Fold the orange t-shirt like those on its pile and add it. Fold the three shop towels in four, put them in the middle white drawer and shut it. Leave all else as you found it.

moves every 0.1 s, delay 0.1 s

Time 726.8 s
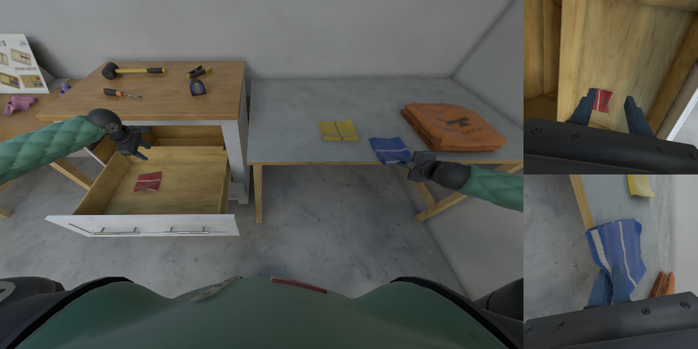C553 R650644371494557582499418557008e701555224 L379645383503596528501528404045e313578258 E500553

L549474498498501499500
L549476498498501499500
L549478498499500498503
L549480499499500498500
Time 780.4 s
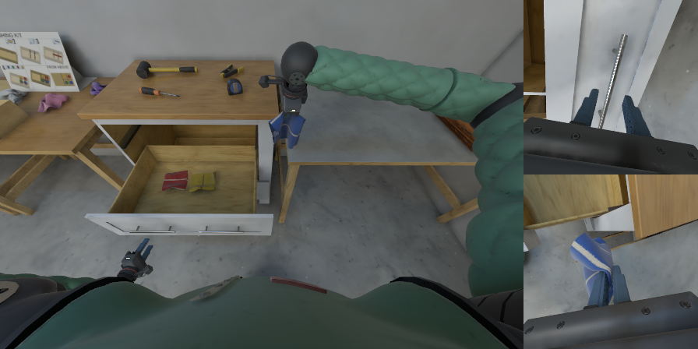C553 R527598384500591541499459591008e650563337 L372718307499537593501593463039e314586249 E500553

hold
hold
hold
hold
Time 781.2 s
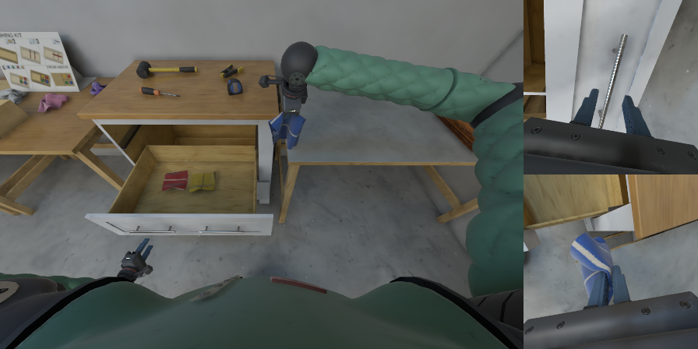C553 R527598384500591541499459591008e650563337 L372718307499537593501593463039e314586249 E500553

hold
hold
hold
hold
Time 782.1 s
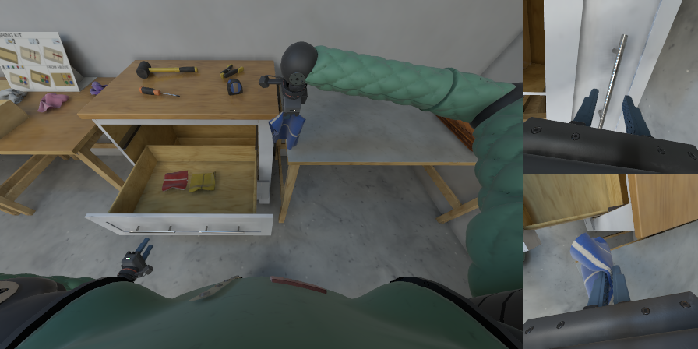C553 R527598384500591541499459591008e650563337 L372718307499537593501593463039e314586249 E500553

hold
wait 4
R481500499
R460502499501500500500
R452505500502500500500 L500499500
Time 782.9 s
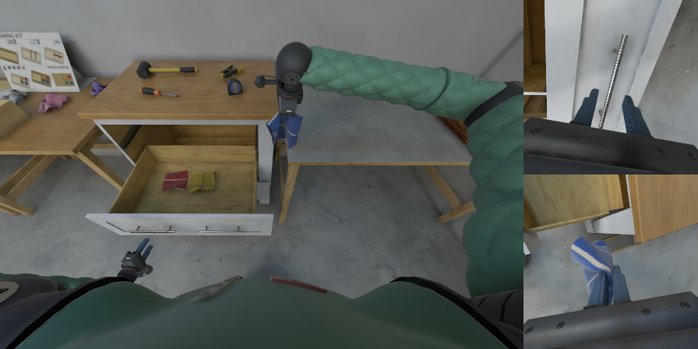C553 R521599384500591541499459591008e646563340 L372717307499537593501593463039e314586249 E500553

R455507500502500500500
R458509499502500500500e458506523
R459511499e459506521
R461513499502500501500e460508518
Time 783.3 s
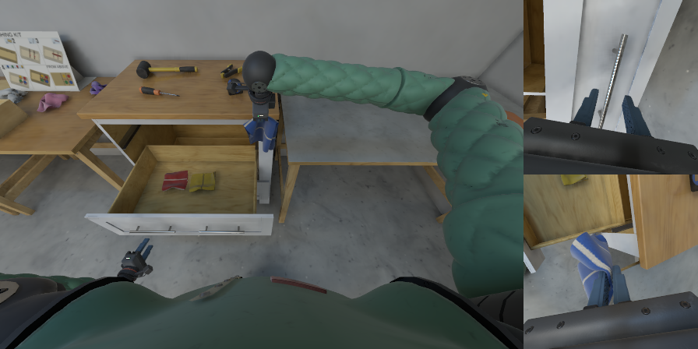C553 R502603384501590543499457590008e629566351 L372718306499537593501593463039e315586248 E500553

R463515500
R465516500502500500500
R468516501502500500500
R469520501503500500500
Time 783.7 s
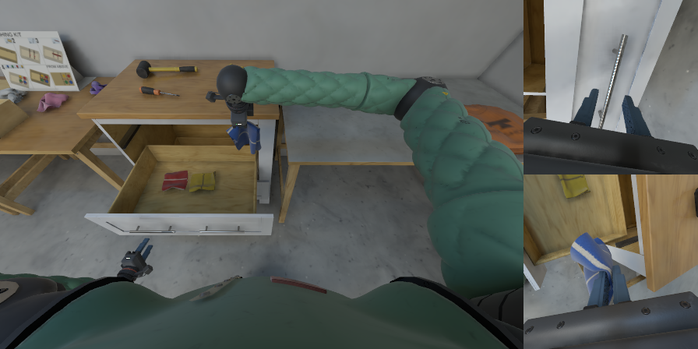C553 R485610384501589545500455589008e613569357 L373717306499537593501593463039e315586248 E500553

R470524502504500501500
R470530505505500501500
R471536507505500500500
R472540509504500500500e468521503
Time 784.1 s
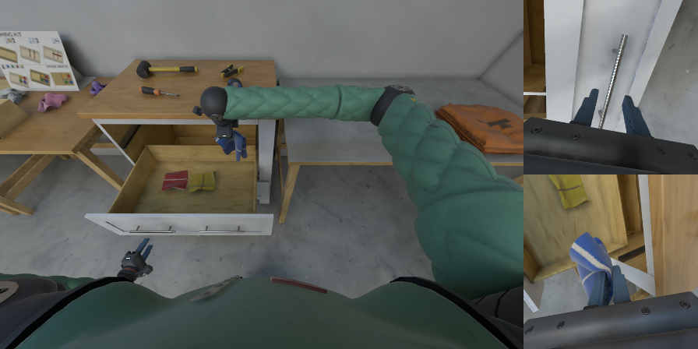C553 R472622387501587550500450587008e599575361 L373717307499537593501593463039e315586248 E500553

R474542511504500501500e470519502
R478543512505499501500e474521500
R481543513505499500500
R486539514505500500500
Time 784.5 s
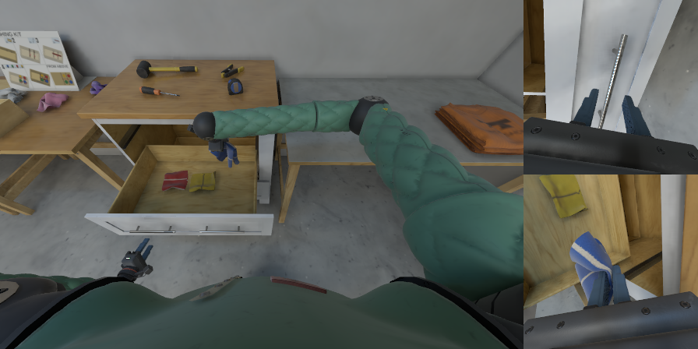C553 R461641392501583555500445583008e588584361 L373718306499537593501593463039e315586248 E500553

R490537514505500501500
R494533515505500501500
R496530516506500500500
R496530517506500500500e486513497
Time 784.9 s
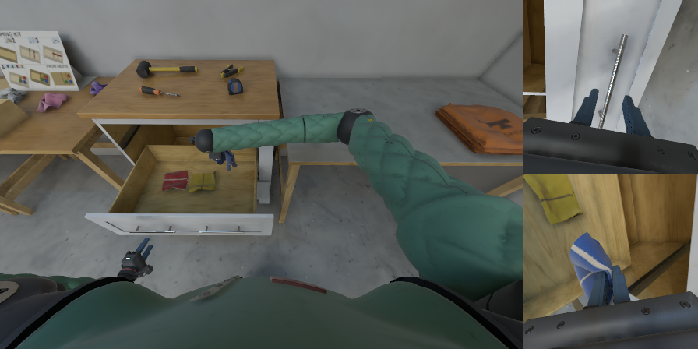C553 R456657399500579561500439579008e581593360 L373717306499537593501593463039e315586248 E500553

R497529519506499500500
R497527521506499500500
R498528521505500501500
R499527522505500501500
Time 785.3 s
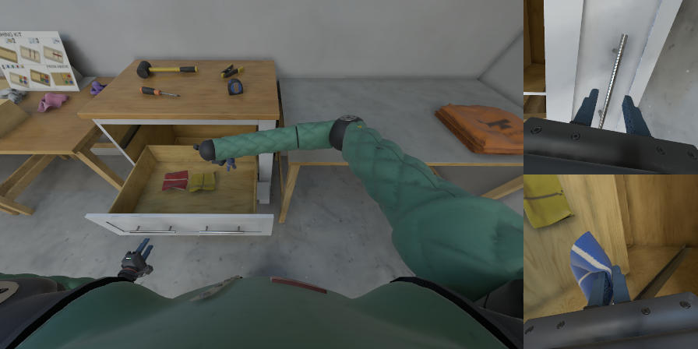C553 R454671407500574567499433574008e577598359 L373718306499537593501593463039e315586248 E500553

R499524524506500500500
R500523525506500500500e484511497
R500521523505500500500e485509497
R501511515503500500500
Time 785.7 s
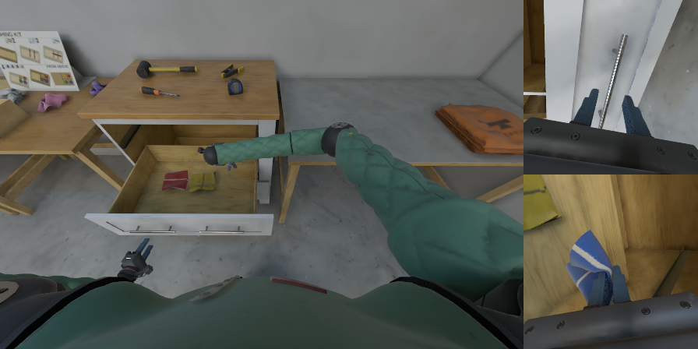C553 R454683418501568573500427568008e572604357 L373718306499537593501593463039e315586248 E500553

R501501504
hold
hold
hold
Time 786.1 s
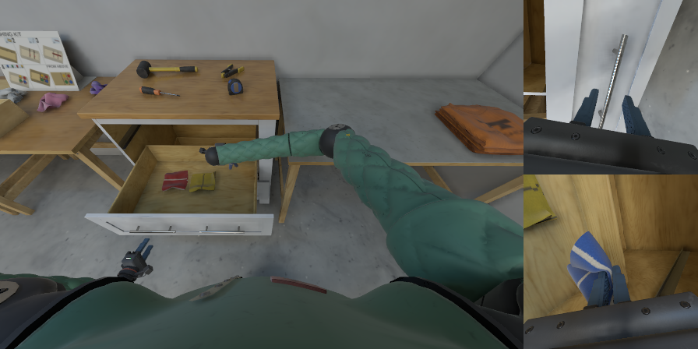C553 R454685421501567574500426567008e571605356 L373718306499537593501593463039e315586248 E500553

hold
hold
hold
hold
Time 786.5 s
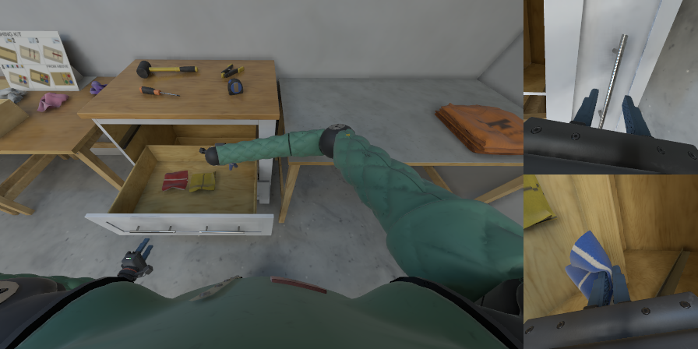C553 R454685421501567574500426567008e571605356 L373718306499537593501593463039e315586248 E500553

hold
hold
R500498499
Re491488505
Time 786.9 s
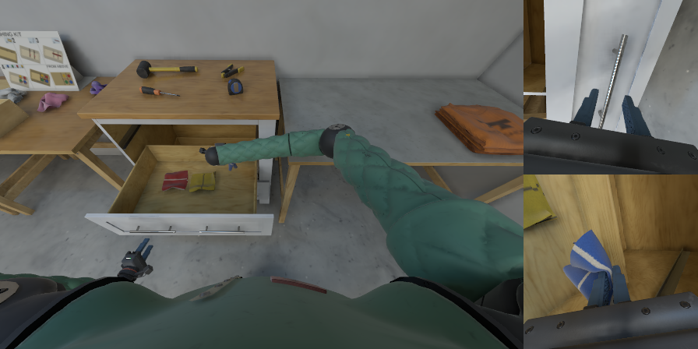C553 R454685421501567574500426567008e571605356 L373718306499537593501593463039e315586248 E500553

Re487476509
Re483468511
R501498499e482468510
Re482471508
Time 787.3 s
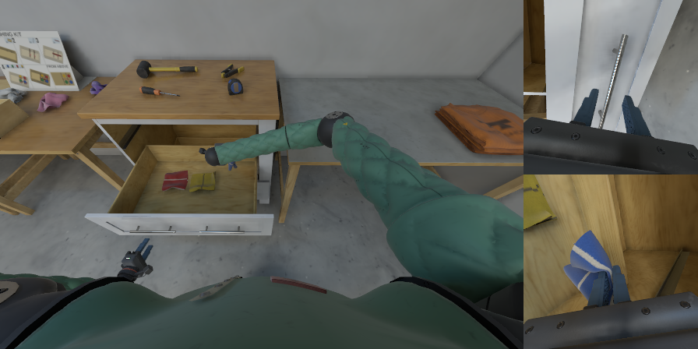C553 R454685421500567575500425567008e567596360 L373718306499537593501593463039e315586248 E500553

Re481473506
Re478470506
Re479473504
R501498499500500500500
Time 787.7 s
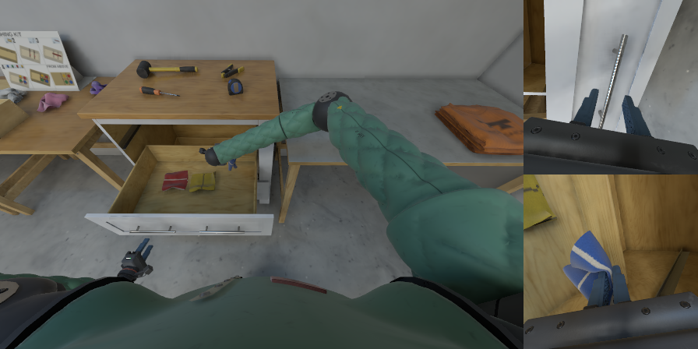C553 R454684421500567574500426567008e560581363 L373718306499537593501593463039e315586248 E500553

R501498499
hold
hold
hold
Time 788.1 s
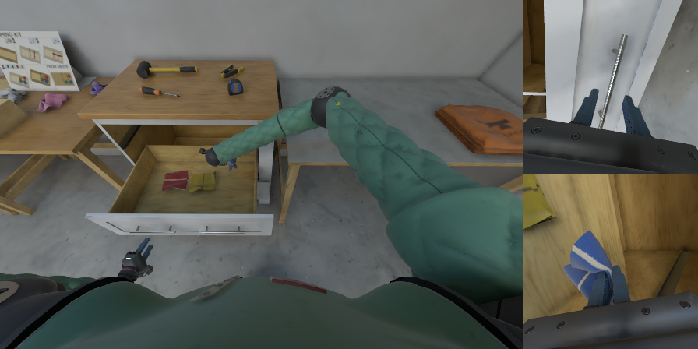C553 R454685420500567574500426567008e559578364 L373718306499537593501593463039e315586248 E500553

hold
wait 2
R495498491497505501500e485504499
R489498482495511502500
R485497479494514502500
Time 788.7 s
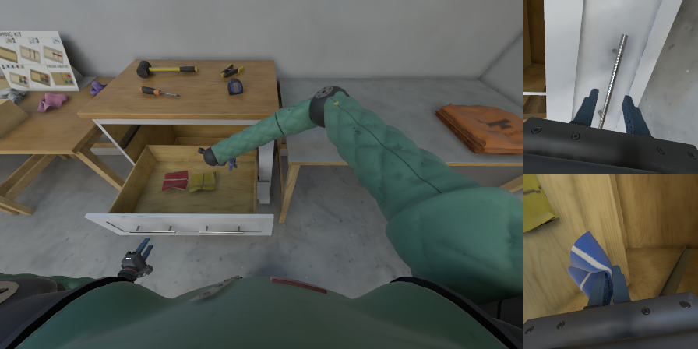C553 R452684418503569572504428569008e557578364 L373717306499537593501593463039e315585248 E500553

R486497480494514502500
R486498480494514502500
R487499480494513502500
R486498481494513502500
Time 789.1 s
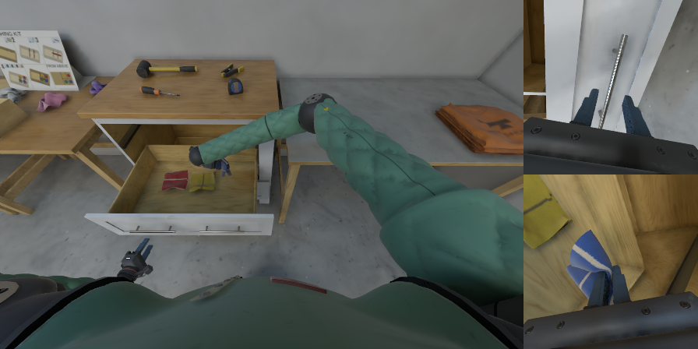C553 R446684410515576564521435573008e550582362 L373717306499537593501593463039e315585248 E500553

R486498482494514502500e475514492
R484498482494513502500e473512492
R484498482495513502500
R485499482495513502500
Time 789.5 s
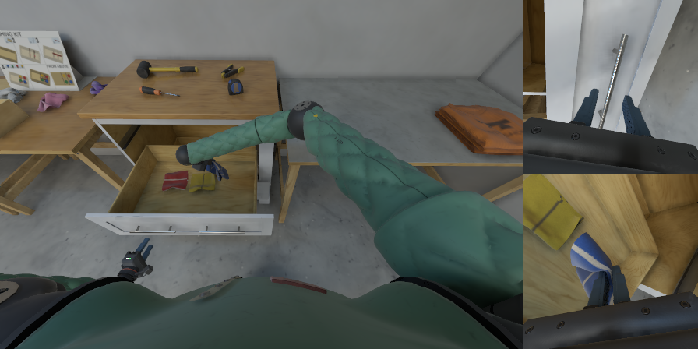C553 R439684402525582552538442572008e542587360 L373718306499537593501593463039e315586248 E500553

R486498483494513502500
R484498483494514504500
R484499483496513505500
R484499484497513505500
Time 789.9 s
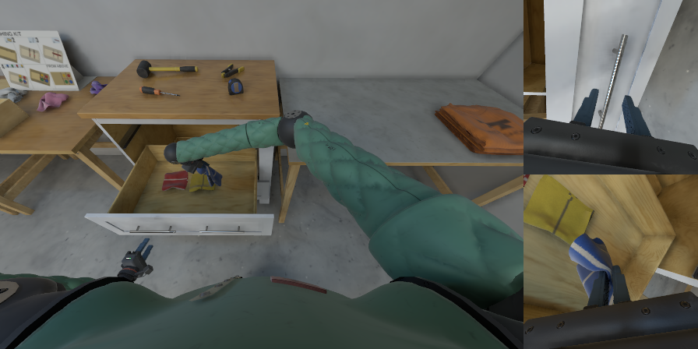C553 R432684395530587539555450567008e534593356 L373717306499537593501593463039e316586248 E500553

R483500483496513506500e480513490
R482501484496513506500
R482502485496513506500
R482503484496513506500
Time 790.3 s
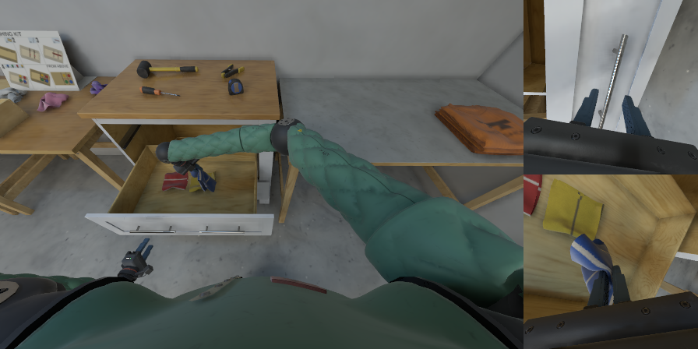C553 R424685388530591528571459558008e529597353 L373718306499537593501593463039e316586248 E500553

R483501485496513506500
R483502485496513506500
R482503486497513506500
R483504486497513506500
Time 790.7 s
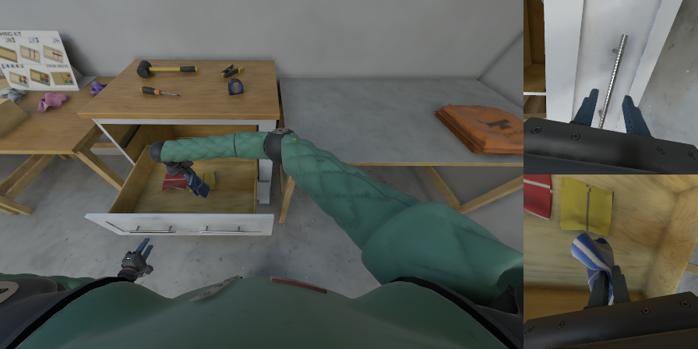C553 R416687382526595516584469544008e524603349 L374718306499537593501593463039e316586248 E500553

R484504487496513506500e482510489
R484504487496512506500e484510489
R485504489497512507500
R486506490498512509500
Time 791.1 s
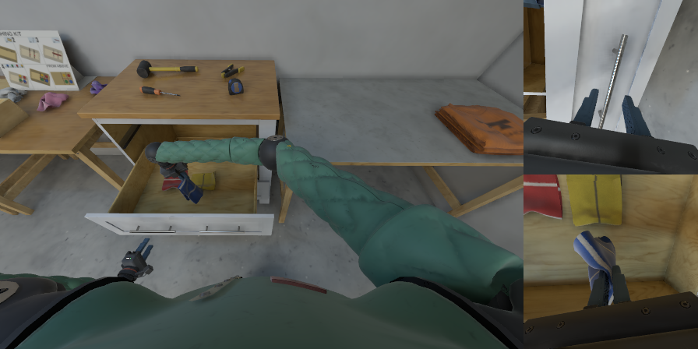C553 R409689376520598507593479529008e519608345 L374717307499537593501593463039e316586248 E500553

R486508490498511510500
R487509490499511510500
R488511490499511510500
R488512491499511510500
